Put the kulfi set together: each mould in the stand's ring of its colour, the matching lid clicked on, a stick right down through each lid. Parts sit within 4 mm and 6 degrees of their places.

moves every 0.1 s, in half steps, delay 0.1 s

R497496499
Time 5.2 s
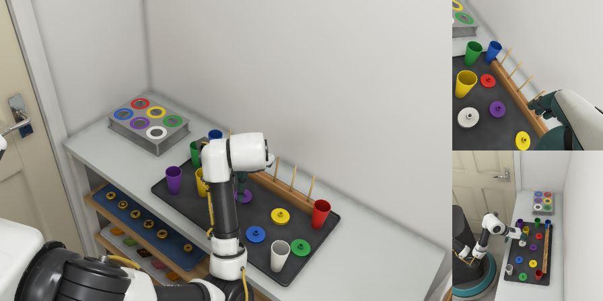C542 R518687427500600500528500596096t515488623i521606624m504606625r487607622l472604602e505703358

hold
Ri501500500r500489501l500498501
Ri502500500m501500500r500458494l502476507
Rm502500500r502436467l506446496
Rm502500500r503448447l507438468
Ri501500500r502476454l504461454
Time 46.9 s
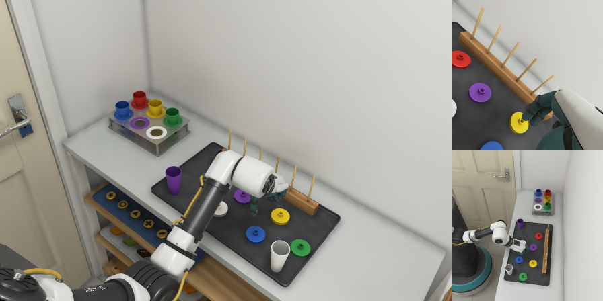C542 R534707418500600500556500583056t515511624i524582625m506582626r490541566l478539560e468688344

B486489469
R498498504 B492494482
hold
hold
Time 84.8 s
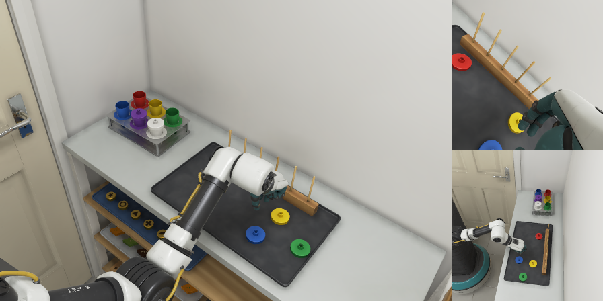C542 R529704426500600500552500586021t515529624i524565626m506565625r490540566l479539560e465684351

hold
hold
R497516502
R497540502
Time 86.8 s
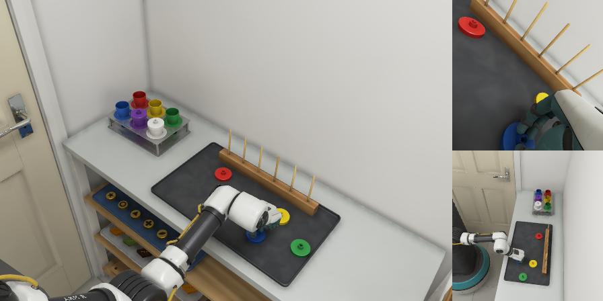C542 R529734426500600500552500586011t515533624i524558626m506559625r490540566l478539560e461689348

Rt500499500i500496500m500495500
Rt500501500m500499500
R497494499t501507498i499496499m500498499l501500499
R497478499t502514496i498495498m500497498r500500497l501500497
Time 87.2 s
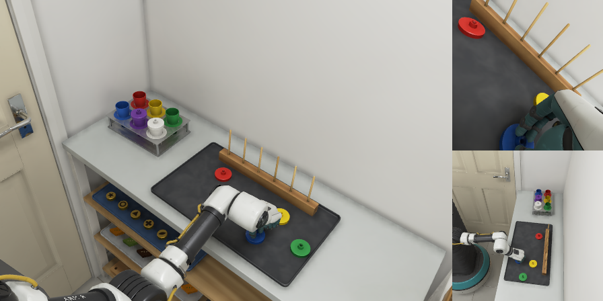C542 R529734426500600500552500586009t515532625i524555626m506557626r490540566l479539560e461689348

R497458499t502517495i498493497m500495497
R498432501t502515496m500494497r500500497
R499414506t502514496i498491497m499493497r500500497l501500497
R500406512
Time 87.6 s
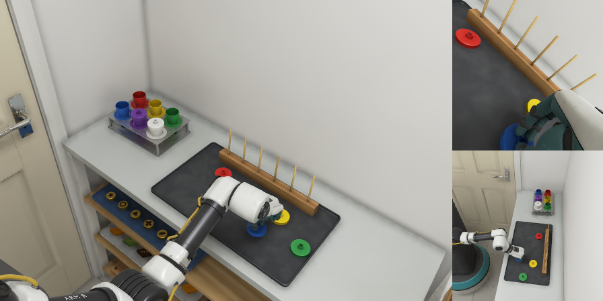C542 R529721426500600500552500585006t515535624i524556626m506557625r490540562l479539556e462687349

R500406519r500500497
R503416534r500501497l500500498
R506426546
R504452547r500501497l500500498
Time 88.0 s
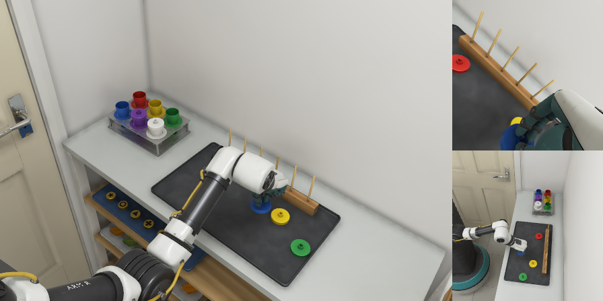C542 R531704433500600500552500585006t515535624i524555626m505556625r490541559l479540554e465678358

R502476541
R501490523
Rr500501499l500501499
hold
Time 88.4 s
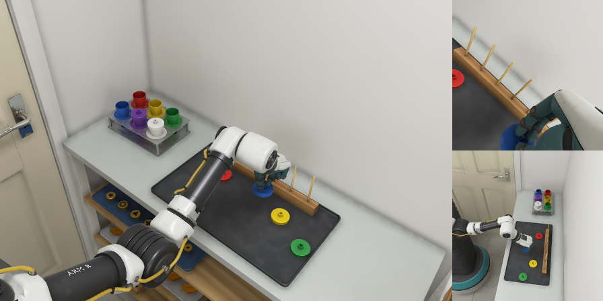C542 R531701439500600500552500586006t515535624i524555626m505556625r490541557l479540552e466672363

hold
Rr499501499l500501499
R497496499 B502502507
B506505518
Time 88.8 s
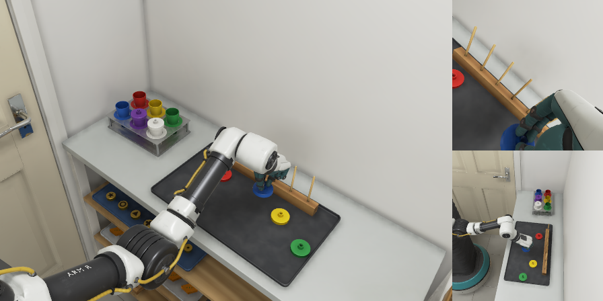C542 R531701440500600500551500586006t515535624i524555626m505556625r490542556l478541551e465672364

B511508531
B515511543
B518514553
B521516561
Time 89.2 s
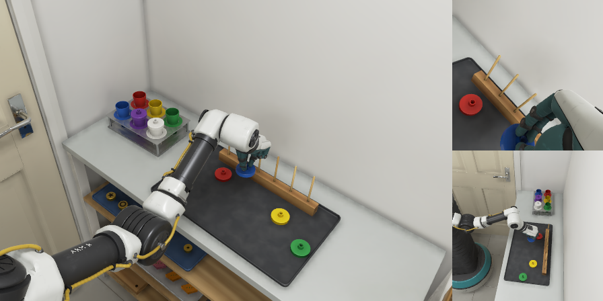C542 R514701465500600500540500592006t515535624i524555626m505556625r490542556l478541551e459672382

B523518568
B524519572
B524520575
B525521575
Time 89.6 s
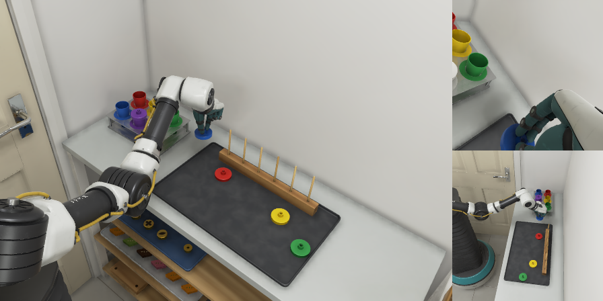C542 R479701504500600500519500598006t515535624i524555626m505556625r489542556l478541551e444672410

B524520572
B522518567
B520516560
B517513551
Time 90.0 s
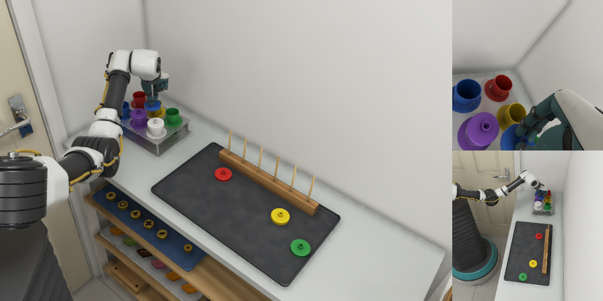C542 R438701533500600500499500600006t515535624i524555626m505556625r490542556l478541551e423673433

Rt501514495r500501500 B514510542
B510507530
B506504516
hold
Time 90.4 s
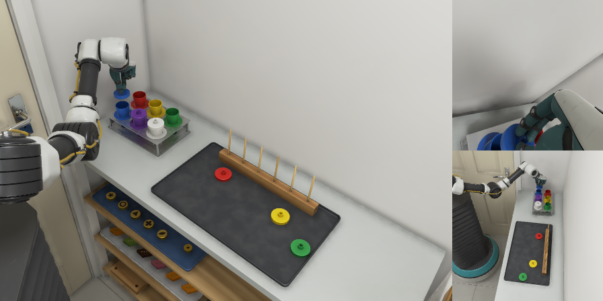C542 R418701543500600500489500599006t514535624i524555626m505556625r490543556l478541551e413673442

hold
R505500490 B500500500
R508504486500502500500
R504504491
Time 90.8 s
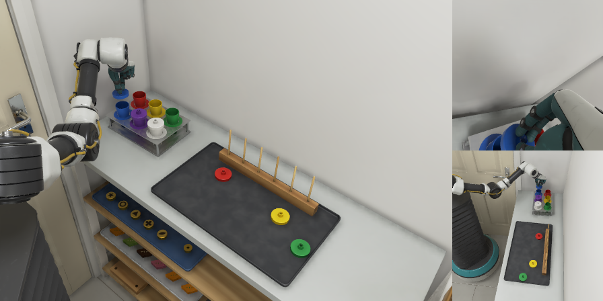C542 R419701542500600500489500599006t514535624i524555626m505556625r490543556l478541551e413673442

hold
hold
hold
R500516496507500503500
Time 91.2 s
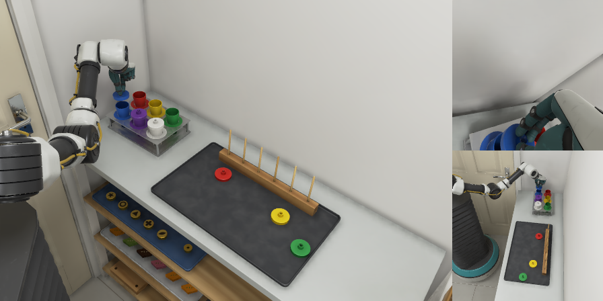C542 R419702542500600500490500599006t514535624i524555626m505556625r490543556l478541551e413674441

R498536494511500507500
R497538495509500506500
R496528498
R497520499
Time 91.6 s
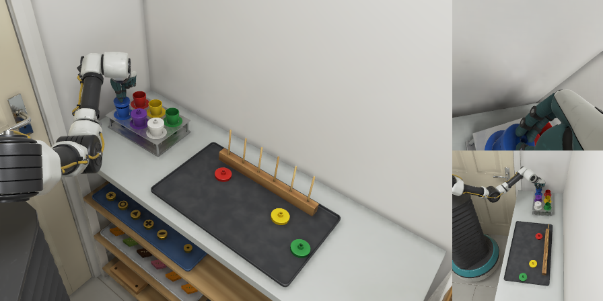C542 R419710541496600506490494599006t514535624i524555626m505556625r490543556l478541551e415680437

R497518499
R499516498498500497500
R499518498495500496500
R498522497492500495500
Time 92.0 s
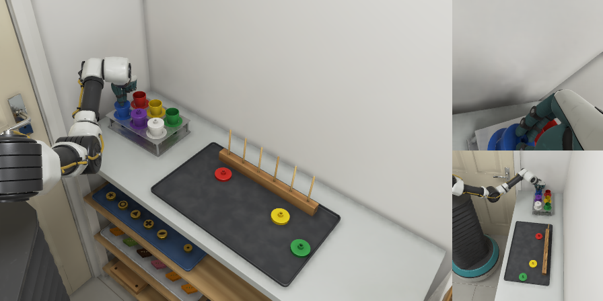C542 R419713542498600504490495599006t514535624i524555626m505556625r490543556l478541551e414679438

R498532497492500495500
R499532498493500497500
hold
R500530496
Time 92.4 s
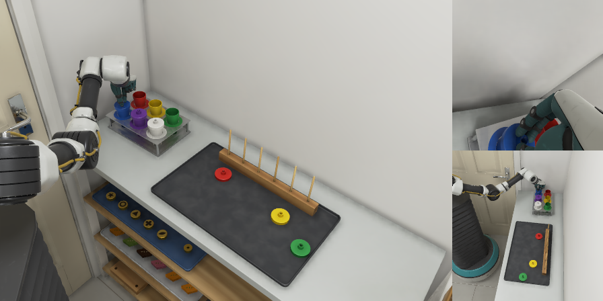C542 R419714542500600502490498599005t514535624i524555626m505556625r490543556l478541551e413677440

hold
R500528496
R500514496
R500500496t502511497i499494498m500495498
R500496496t501504499i500498499m500498499
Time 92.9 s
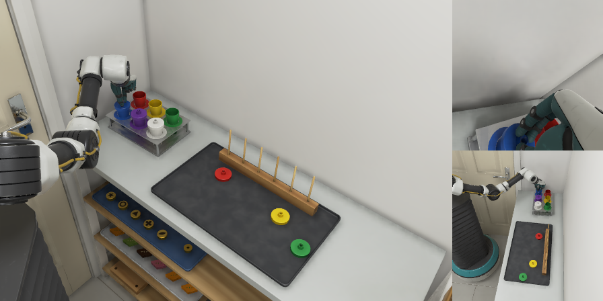C542 R419713542499600501490499599006t514535624i524555626m505556625r490543556l478541551e413677440

R500494496t500499500i500501500m500501500
Rt500497500i500503500m500503500
Rt500495500i499505500m500505500
Rt501493500i500512500m500509500r500498503l500500503
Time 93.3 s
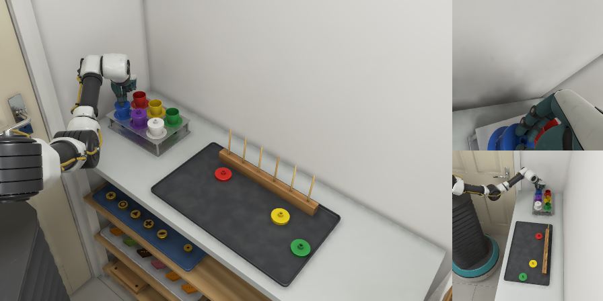C542 R419713542500600500490500599010t514532624i524557626m505558625r490543556l478541551e413677439

Rt501495500i500510499m501507500r501497504l500499503
Rt501499500i500505499m501504500r500499505l501498506
R499494498r500499503l501499504
R498480497i500499500l500500503
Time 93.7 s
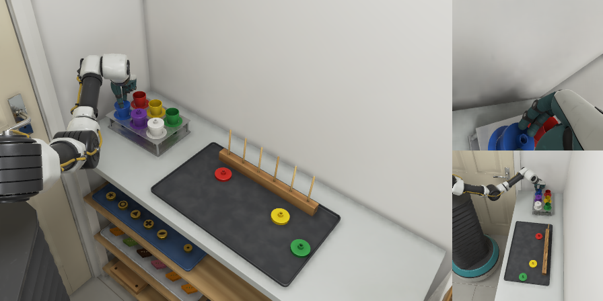C542 R419713542500600500490500599024t515527624i524566625m506565625r490541561l478540555e413677439

R498462497r500500502l500500502
R496444493r500500502
R495436489r500500502
R490448480r500500502l501500501
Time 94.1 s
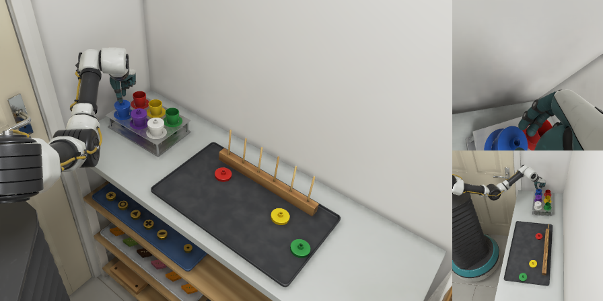C542 R419705541500600501490499599022t515528624i524565625m506565625r490540563l478540558e413676440

R487468475r500500502
R489486483r500500502l501500501
R496492493
Rr500500501
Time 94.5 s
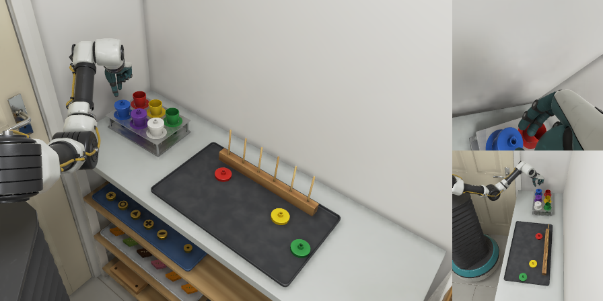C542 R417699538500600501490499599022t515528624i524565625m506565625r490540565l479539559e412677439

hold
hold
B499497494
B496492482
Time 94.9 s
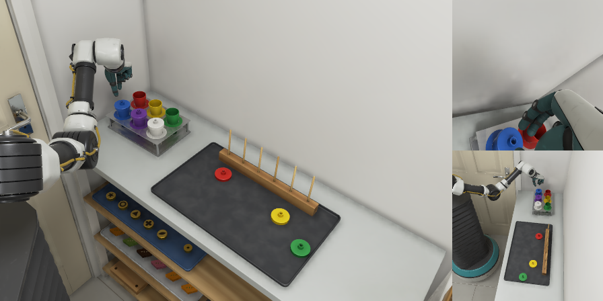C542 R417699538500600500490500599022t515528624i524565625m506565625r490540566l479539559e413677439

B492487469
B489482457
B487477447
B485474439
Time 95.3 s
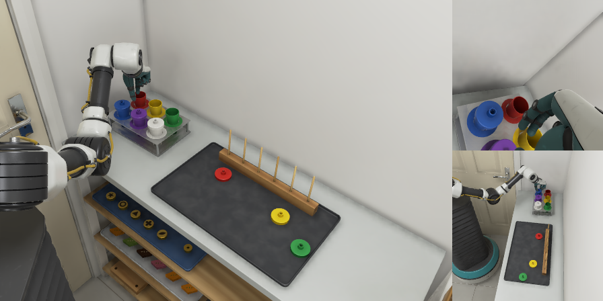C542 R442699528500600500501500600022t515528624i524565625m506565625r490540566l479539559e430678429

B483472432
B482470427
B481469425
B480469425
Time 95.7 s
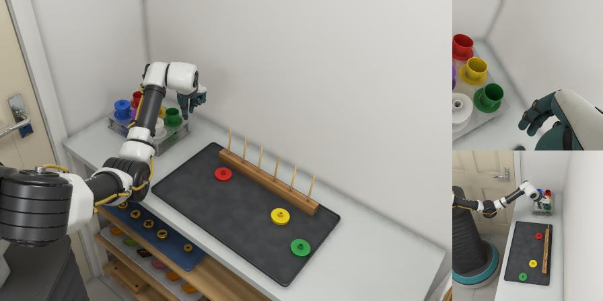C542 R488699502500600500522500598022t515528624i524565625m506565625r490540566l479539559e456678407

B481470427
B483472432
B485474439
B487478448
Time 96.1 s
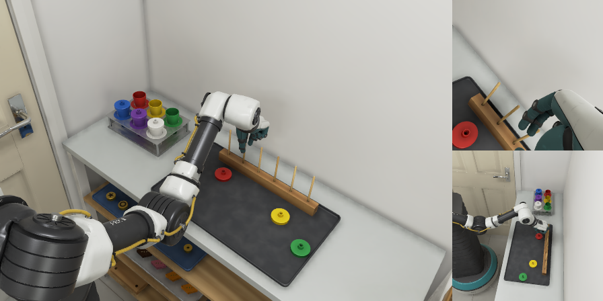C542 R529699465500600501542500591022t515528624i524565625m506565625r490540566l479539559e476677381

B490482458
B493487469
B496493482
hold
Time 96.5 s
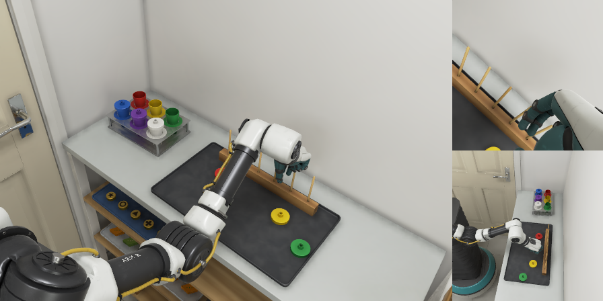C542 R547699442500600501553499585022t515528624i524565625m506565625r490540566l479539559e483677367

hold
hold
hold
hold
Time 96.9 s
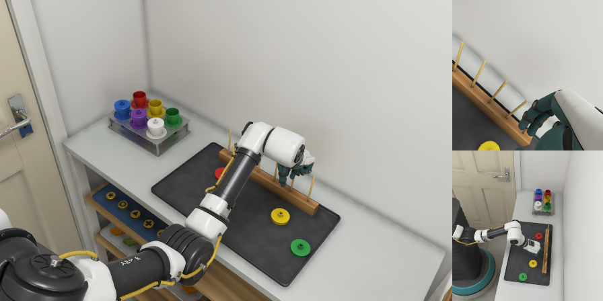C542 R547699443500600500553500585022t515528624i524565625m506565625r490540566l479539559e483677367

hold
hold
hold
hold
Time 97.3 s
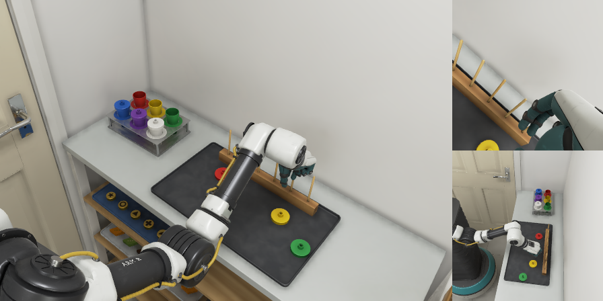C542 R547699442500600500553500585022t515528624i524565625m506565625r490540566l479539559e483677367

R496496500
R497500499
R500514500
R503534501
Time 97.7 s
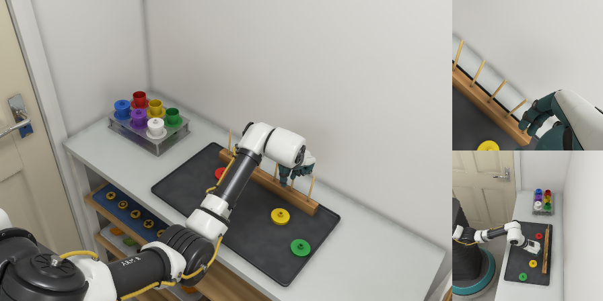C542 R547700442500600500553500585022t515528624i524565625m506565625r490540566l479539559e483678367

R501556502
R498570501
R496576500
R497570499
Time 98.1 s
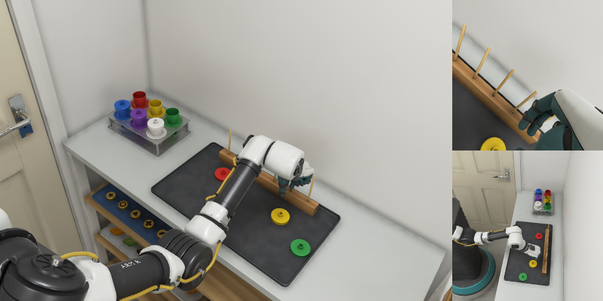C542 R548713443500600500553500585022t515528624i524565625m506565625r490540566l479539559e482681365

R496556498500498500500
R497536499
R497514499
R497500499
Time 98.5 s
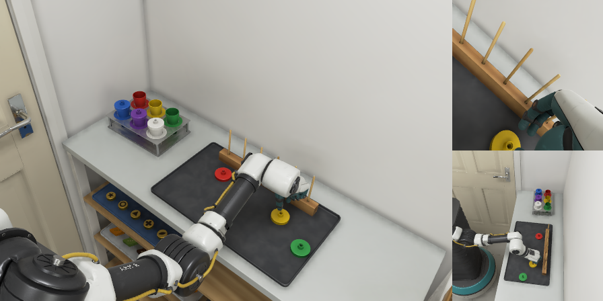C542 R548725443500600500552500585022t515528624i524565625m506565625r490540566l479539559e481682364

hold
hold
R497516499
R496536498
R496540498499500498500t501504499i499499500m500498499
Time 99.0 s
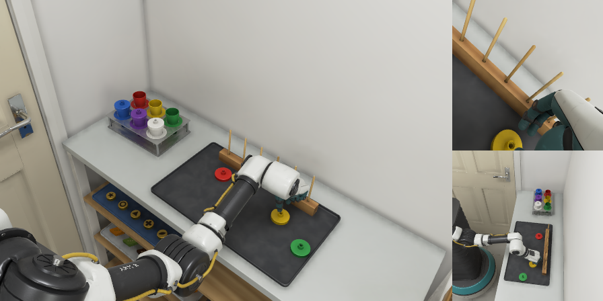C542 R548728443500600500552500585022t515528624i524565625m506565625r490540566l479539559e481682364

R499532498t500504500i500496500m500496500
R497518499m500496500
R497504499t500502501i500496501m500496501
Rt500503500i500496500m500496500
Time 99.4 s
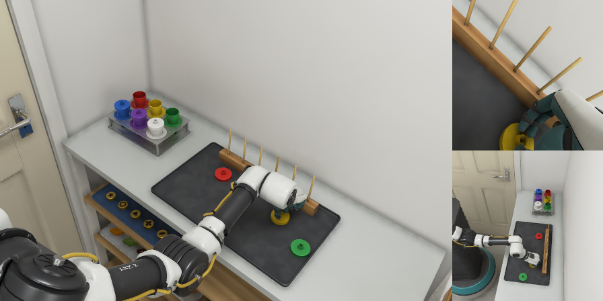C542 R548734442500600500552500585015t515532624i524562625m506562625r490540566l479539559e480682364

Rt500504500i500495500m500495500
Rt500505500i500494500m500495500
Rt500499500i500496500m500499500
R497494499t500506498i499498499m500498499
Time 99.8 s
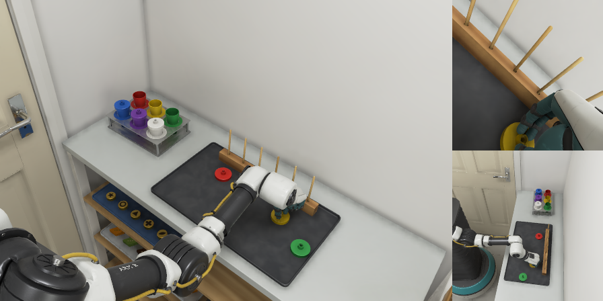C542 R548734442500600500552500585010t515533625i524558626m506558626r490540566l479539559e481682364

R496476498t501512496i499497498m500496497r500500497l500500498
R497452499t502517495i499495498m499494497
R497426499t502514495i499494497r500500497l501500497
R496408500t501513496i498492497m499493497r500500497
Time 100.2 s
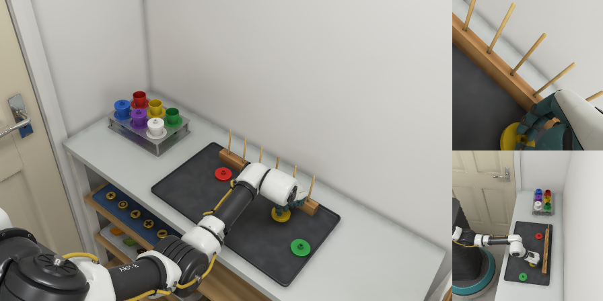C542 R548728442500600500552500585007t516536624i524558626m506557625r490540563l479540558e481682364

R492396503t500512496m500493497r500500497l501500498
R492398505l500500498
R488398510r500500497l500500498
R482406513
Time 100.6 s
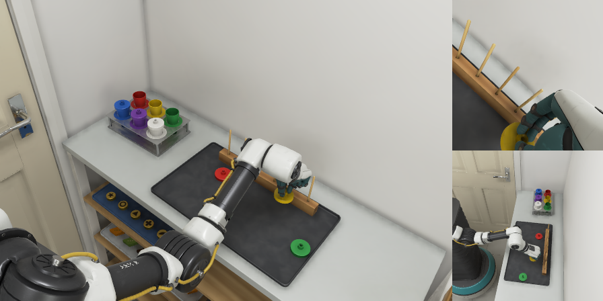C542 R547707443501600500552500585006t516536624i524558625m506557625r490540561l479540555e482678367

R479428518t499512496r500501497l500501498
R477454519
R484478512
R493492504r500501499l500501498
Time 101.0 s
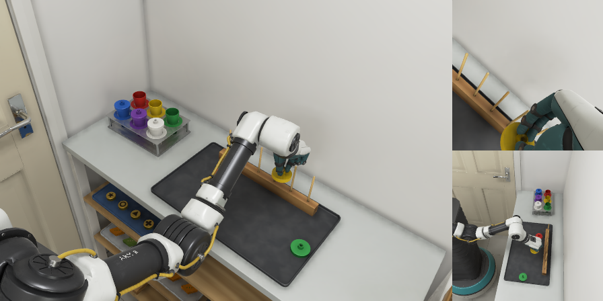C542 R543693447501600500552500585006t516536624i524558625m506557625r490541558l479541553e481674372

hold
hold
Rt499512496r499501499 B500500501
B503503508
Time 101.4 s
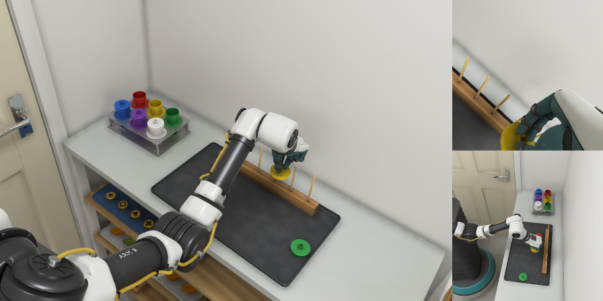C542 R543693448500600500552500585006t516536624i524558625m506557625r490541557l478541551e481674372

B509509520
R496496505500500500500 B516516534
B522522547
R495500510 B526527558
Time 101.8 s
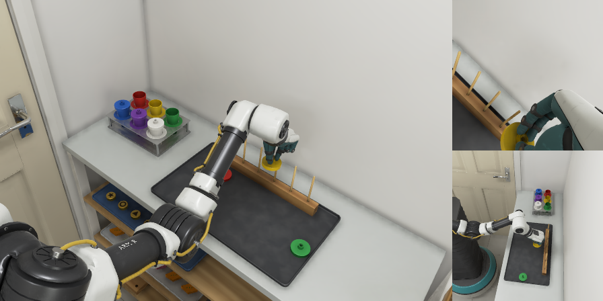C542 R532693464500600501545499589006t515536624i524558625m506557625r490542556l478541551e474673389

B529531565
B531533570
B531534572
B530533571
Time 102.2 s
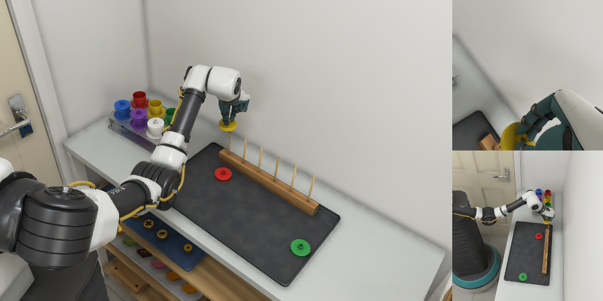C542 R498694507500600500526500596006t515536624i524558625m506557625r490542556l478541551e456674421

B529531567
B525527558
B521522548
B516516535
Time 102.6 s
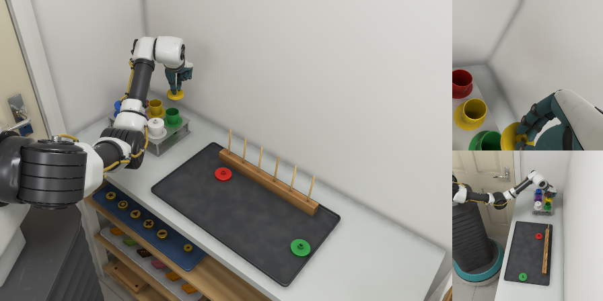C542 R457694539500600500507500600006t515536624i524558625m506557625r490542556l478541551e435674445

B510510522
hold
hold
R501496494501500502500t498512496r500501499
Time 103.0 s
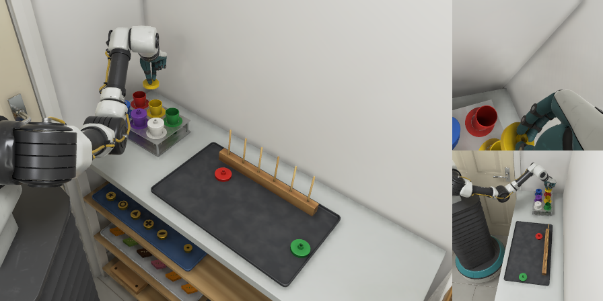C542 R445693546501600500502500600006t515536624i524558625m506557625r490542556l478541551e430674449

hold
hold
hold
hold
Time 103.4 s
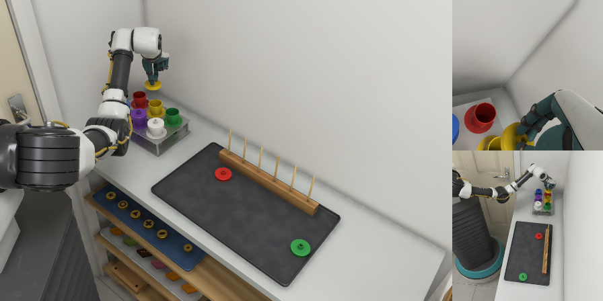C542 R445693546500600500502500600006t514536624i523557625m506557625r490543556l478541551e430674449

hold
hold
hold
R502518496
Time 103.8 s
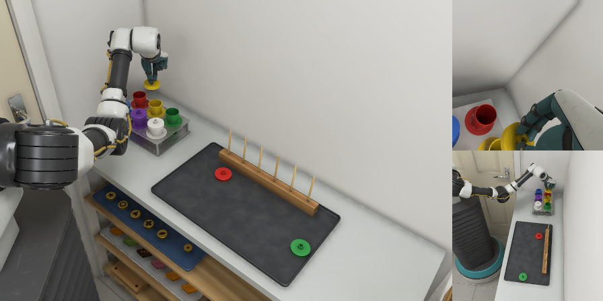C542 R445693546500600500502500600006t514536624i523557625m506557625r490543556l478541551e430674449

R507538496
R507540496499502498500
R502528499
R496512498
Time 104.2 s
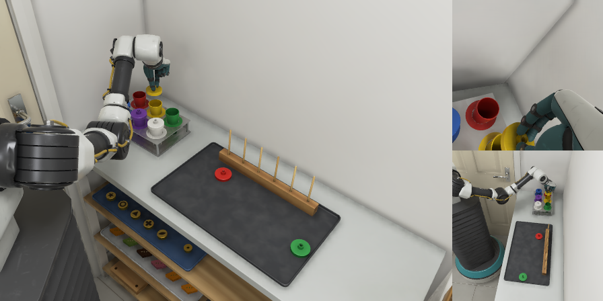C542 R447701546500600500503500600006t514536624i523557625m506557625r490543556l478541551e431676448

hold
R498496497
hold
R499500498
